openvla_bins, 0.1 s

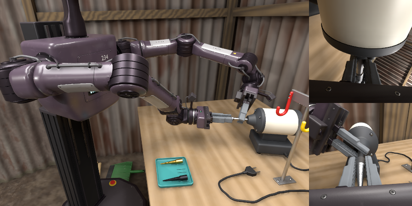R 287 60 731, 98 5 -17, -17 39 -91, 16. L 334 63 723, -43 80 -41, -12 -50 -85, 12. Base. Camera 485, -2 -91 -42

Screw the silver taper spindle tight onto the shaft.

128 128 128 134 129 126 24 128 128 128 128 128 128 0 128 128 128
